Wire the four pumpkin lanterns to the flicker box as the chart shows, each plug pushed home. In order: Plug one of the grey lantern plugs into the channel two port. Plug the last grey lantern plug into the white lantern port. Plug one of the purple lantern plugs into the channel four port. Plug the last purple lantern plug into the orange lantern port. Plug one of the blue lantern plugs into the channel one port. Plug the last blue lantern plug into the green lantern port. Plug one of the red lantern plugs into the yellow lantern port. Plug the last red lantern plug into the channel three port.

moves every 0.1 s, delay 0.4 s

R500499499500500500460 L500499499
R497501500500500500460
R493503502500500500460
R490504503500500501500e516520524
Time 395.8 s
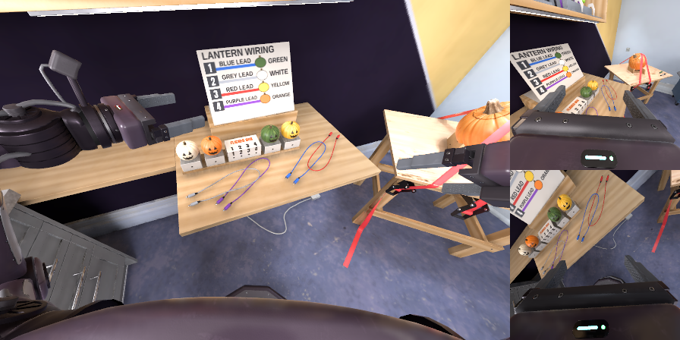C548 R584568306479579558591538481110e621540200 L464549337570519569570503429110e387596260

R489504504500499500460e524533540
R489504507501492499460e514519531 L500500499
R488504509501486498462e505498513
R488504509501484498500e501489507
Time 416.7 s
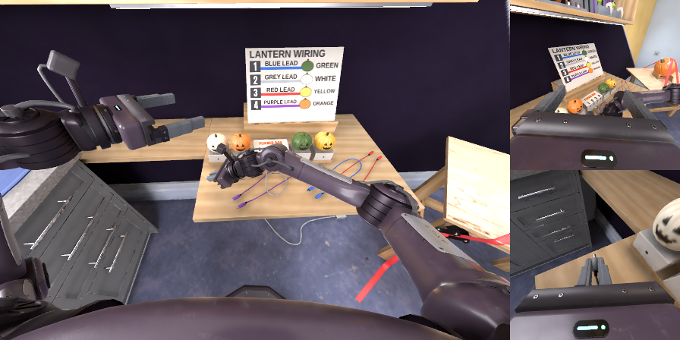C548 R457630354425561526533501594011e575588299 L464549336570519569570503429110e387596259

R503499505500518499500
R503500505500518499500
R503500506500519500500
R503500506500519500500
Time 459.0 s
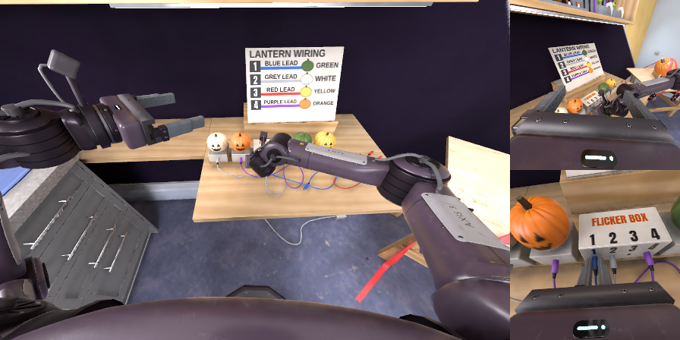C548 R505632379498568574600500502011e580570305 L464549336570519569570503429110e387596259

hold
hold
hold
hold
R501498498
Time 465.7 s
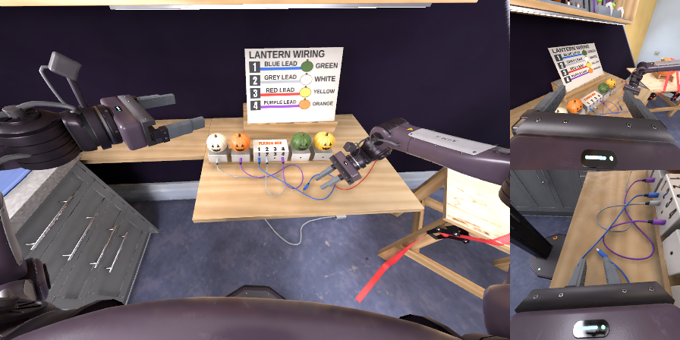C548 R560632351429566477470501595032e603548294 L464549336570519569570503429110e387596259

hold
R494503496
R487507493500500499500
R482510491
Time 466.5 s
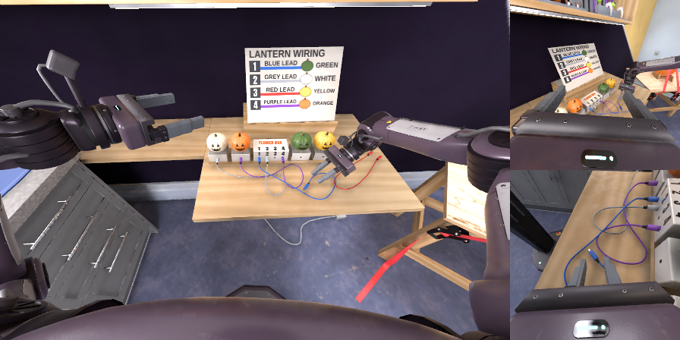C548 R556633353431567474465500594032e601548296 L464548336570519569570503429110e387596259

R497509497
hold
hold
R500499499500499500468
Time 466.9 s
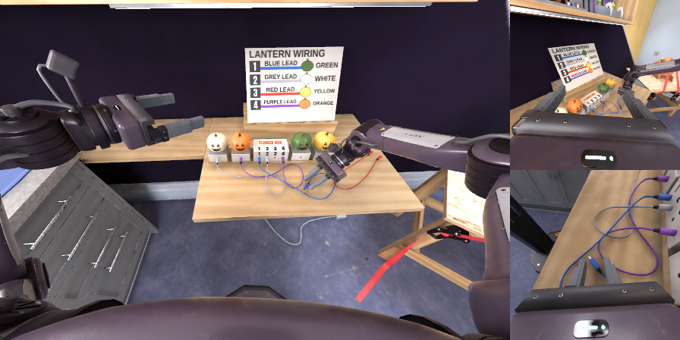C548 R551638351431567474465500594032e601552296 L464548336570519569570503429110e387596259

hold
hold
hold
hold
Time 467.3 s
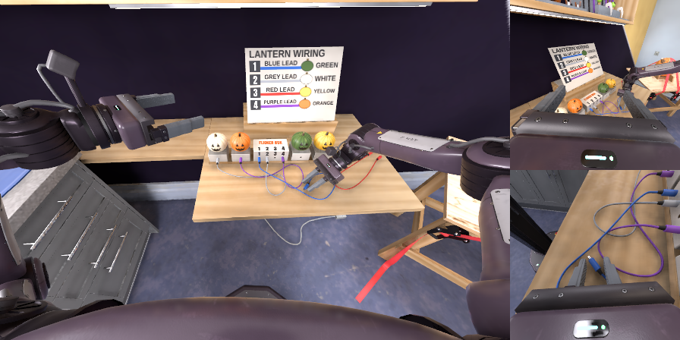C548 R550640351431567474465500594032e601553296 L464548336570519569570503429110e387596259

hold
hold
hold
R500498499
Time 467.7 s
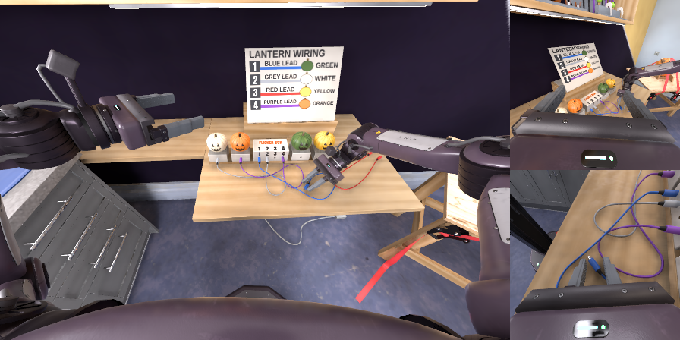C548 R550640351431567473464500593032e601552297 L464548336570519569570503429110e387596259

R500491499
R500483499
R500480498
R500482498
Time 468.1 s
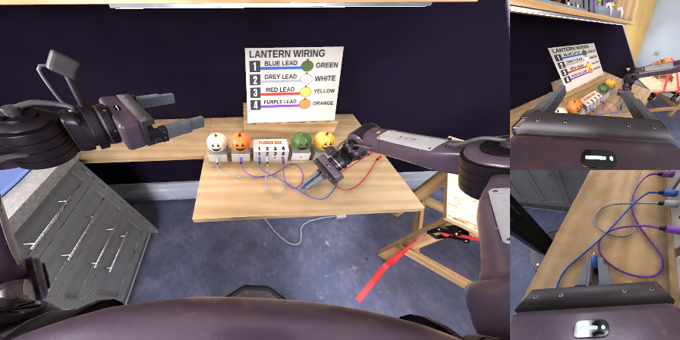C548 R550640351431567473464500593010e601552297 L464548336570519569570503429110e387596259

R500489499
R500496499
hold
hold
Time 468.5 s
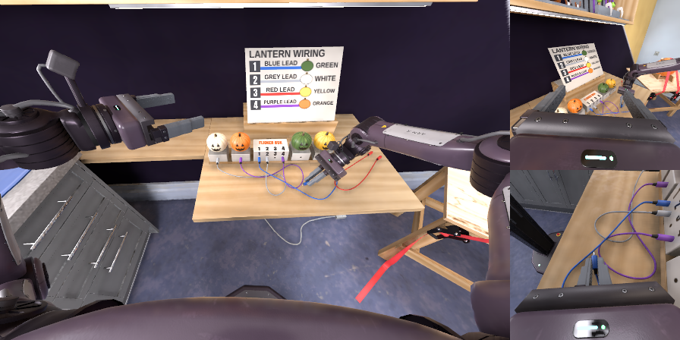C548 R550633351431567474465500594010e602548295 L464548336570519569570503429110e387596259

hold
hold
hold
R500499498
hold
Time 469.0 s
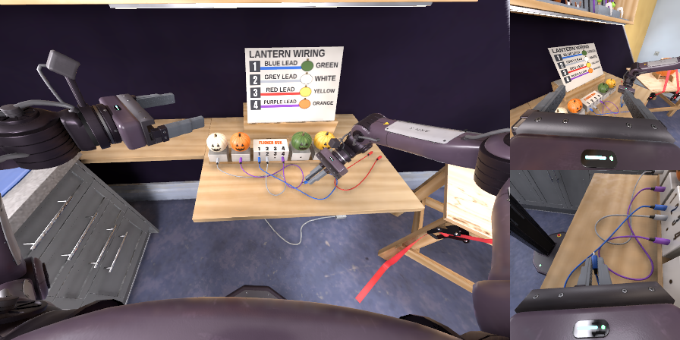C548 R550632351431567473464500593010e602548295 L464548336570519569570503429110e387596259

hold
R500497500501503500500
R499495502501506500500
R498496503500510500500
R498497504500514500500
R498497505500517500500
R498497505500519500500e520507478
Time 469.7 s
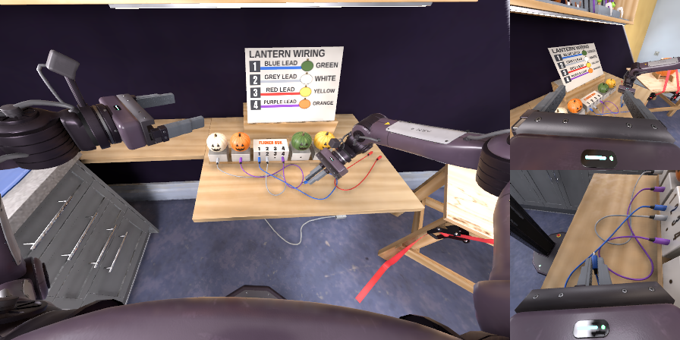C548 R550631351430567476467500595010e605548293 L464549336570519569570503429110e387596259

R499497505500519500500e519507479
R499497506501518499500
R498498506501518499500
R498498506500519500500
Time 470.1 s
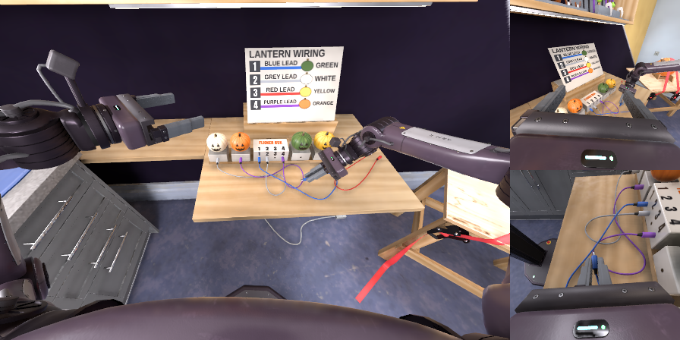C548 R549630353427567492489500599010e614551284 L464548336570519569570503429110e387596259

R499498505500518500500
R500498505500518500500
R500498505500518500500
R500499505500518500500
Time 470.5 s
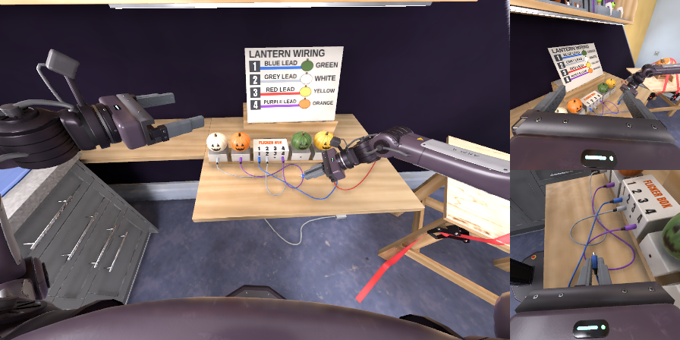C548 R548629356428568510514500599010e619554278 L464548336570519569570503429110e386596259

R499499505500518500500
R500499505500519500500
R501499504500519499500
R501500504500518499500
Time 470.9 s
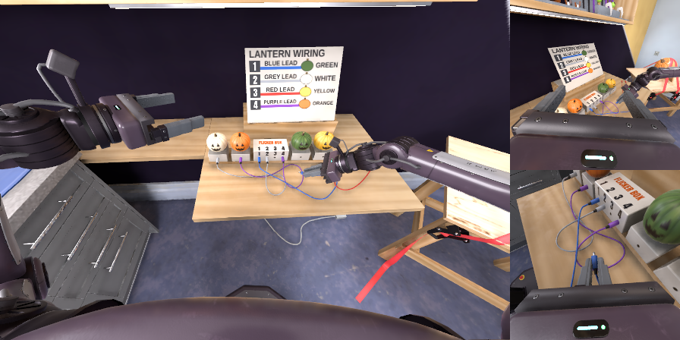C548 R548629359434568532544500590010e624557270 L464548336570519569570503429110e386596259

R500500504500518500500
R500500505500518500500
R501501504500518499500
R501501504500518499500
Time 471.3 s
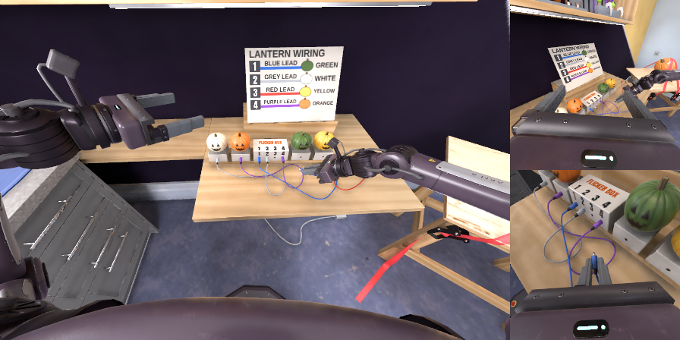C548 R548629361445569547565500576010e625558267 L464548336570519569570503429110e387596259

R501501504500518500500e494501511
R502501503500518500500e493501512
R502500503500518500500
R502501502500518499500
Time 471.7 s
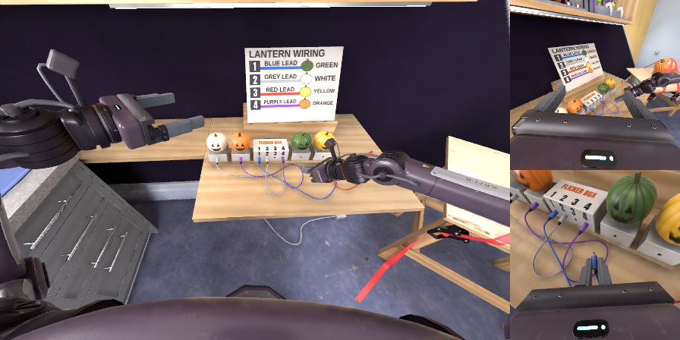C548 R549629364462569562585500552010e624559268 L464548336570519569570503429110e387596259

R502501502500518499500
R502500502500518500500
R502500502500515500500
R501500504500510500500
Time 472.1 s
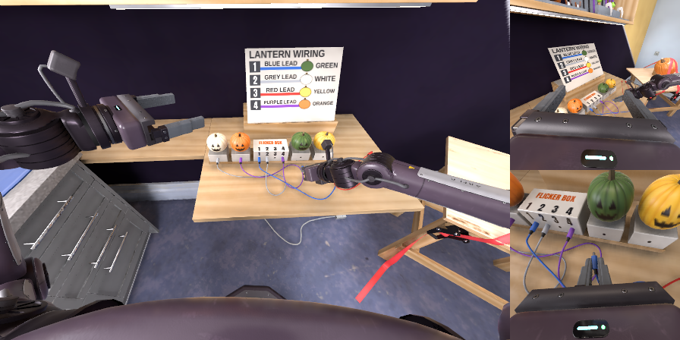C548 R549630366481569569596501526010e621561274 L464549336570519569570503429110e387596259

R500501510500506500500
R499502515
R499501516
R500500514
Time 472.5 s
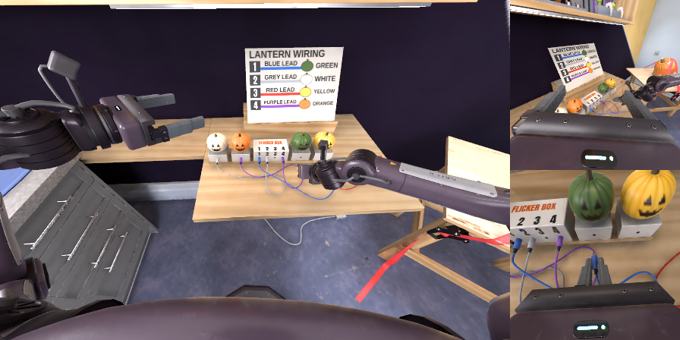C548 R550631367497569572600500504010e618562279 L464549336570519569570503429110e387596259

R500499508
Re497497504
hold
hold
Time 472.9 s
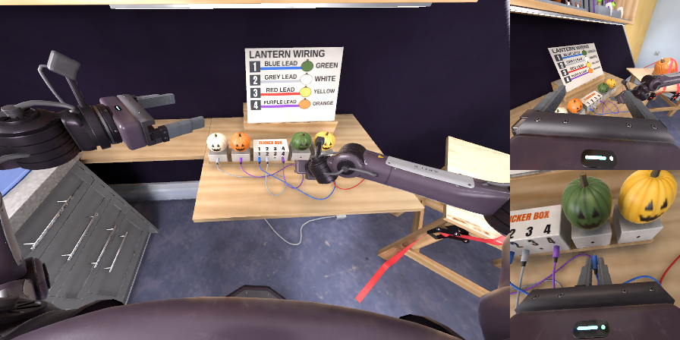C548 R550632374501570572600500499010e614563284 L464549336570519569570503429110e387596259

R500500502
R500500506
R500499508
R500499507
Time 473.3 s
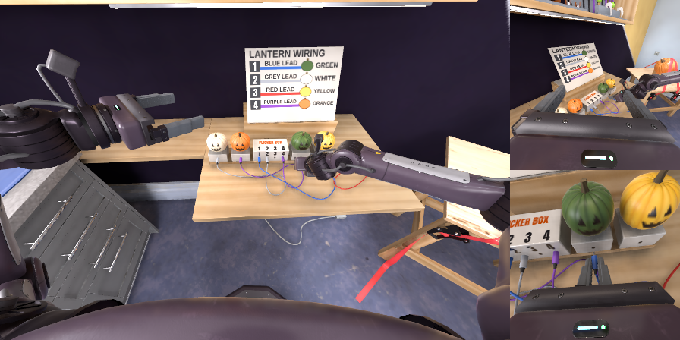C548 R550631375500569572600500499010e613562285 L464548336570519569570503429110e387596259

R500499506
R500499506
R500499508500500500500
R500499510
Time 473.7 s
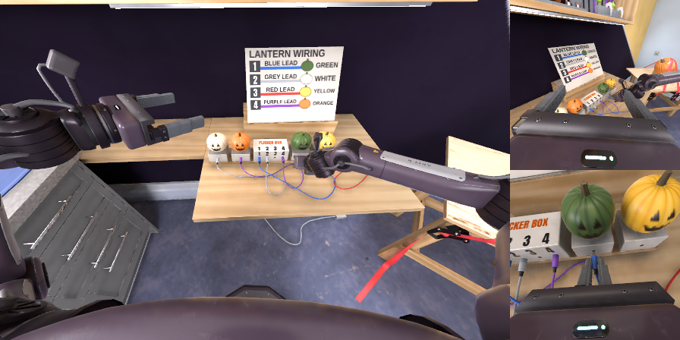C548 R550632378500570572600500499010e612562286 L464548336570519569570503429110e387596259

R501499509
R501499505
R501499501
R501499497
